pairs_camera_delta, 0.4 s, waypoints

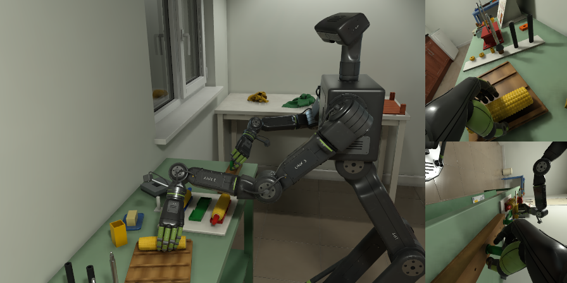R 94 111 1734, -64 74 21, 7 32 -94, 16, tips 15 25 125, 15 69 125, 6 43 74, -9 40 66, -21 39 60. L -162 321 1217, -20 92 33, -1 -34 94, 55, tips 15 -12 125, 21 -82 126, 4 -82 126, -12 -82 122, -27 -84 109. Base. Camera 743, -3 -94 -34

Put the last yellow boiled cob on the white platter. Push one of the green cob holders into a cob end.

R: position x=+0 y=+0 z=+0 grip=-7 thumb thumb_x=+0 thumb_y=+6 thumb_z=+0 index index_x=+0 index_y=-4 index_z=+0 middle middle_x=+0 middle_y=+0 middle_z=+0 ring ring_x=+0 ring_y=+0 ring_z=-1 little little_x=+0 little_y=+0 little_z=+0 | L: position x=+1 y=+0 z=+0 rotation rx=+0.0 ry=+0.0 rz=+0.1 grip=-9 thumb thumb_x=+0 thumb_y=-5 thumb_z=+0 index index_x=+0 index_y=+5 index_z=+0 middle middle_x=+0 middle_y=+5 middle_z=+0 ring ring_x=+0 ring_y=+5 ring_z=+0 little little_x=+0 little_y=+5 little_z=+0 | base forward=+0 left=+0 turn_left=+0.0
